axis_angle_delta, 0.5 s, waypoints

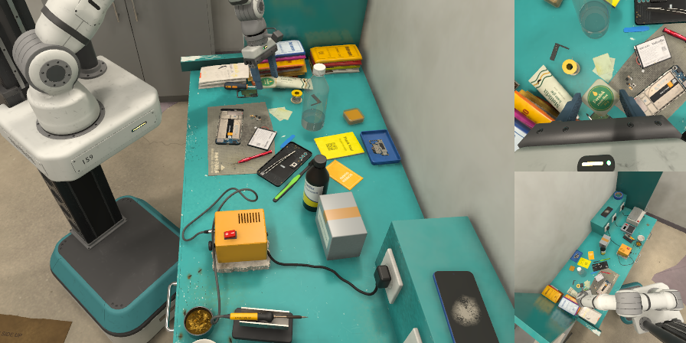R 245 545 91, 31 -1 -95, 6 -100 3, 70. Camera 941 -297 869, -44 50 -74, 75 66 0

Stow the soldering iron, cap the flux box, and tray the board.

position: 14.6 12.6 0.9; rotation: 0.03 0.16 0.99 5.4; gripper: 6.1
